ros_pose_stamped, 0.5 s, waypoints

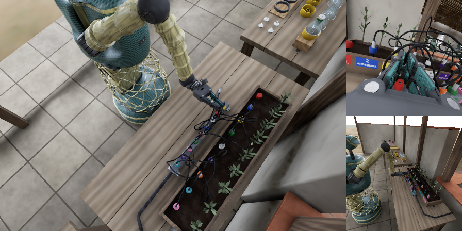R 791 -103 120, 98 -19 2, -19 -98 0, 11. Camera 931 -605 1100, -28 30 -91, 81 59 -5
pose: {position: {x: 0.7914, y: -0.1025, z: 0.1198}, orientation: {x: 0.697, y: -0.067, z: 0.711, w: 0.067}}
gripper: {position: 0.0110}

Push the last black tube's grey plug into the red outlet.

pose: {position: {x: 0.7912, y: -0.1047, z: 0.1162}, orientation: {x: 0.697, y: -0.067, z: 0.711, w: 0.067}}
gripper: {position: 0.0000}
